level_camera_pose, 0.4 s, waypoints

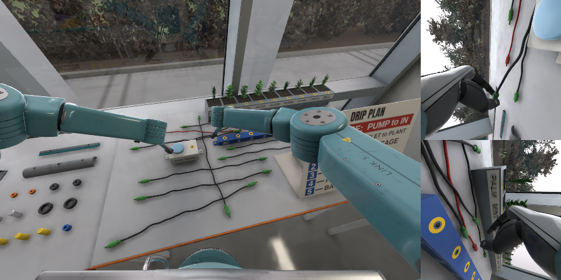R 138 487 525, 69 71 16, -20 -4 98, 10, tips 16 29 125, 16 64 125, 6 44 74. L -293 459 399, -71 71 -1, 5 4 -100, 3, tips 14 -34 124, 16 -59 125, 7 -45 63. Base. Head 0 50. Camera 553, 0 77 64, 100 0 0
R535622381569571516480496598010t500500500i500500500m500500500 L427615350429571499505504400003t500500500i500500500m500500500 B500500500 E500500

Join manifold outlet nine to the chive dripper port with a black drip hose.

R534622381569571517480496598010t500499500 L427615350429571499505503400000t500496499i500505498m500500501 B507493522
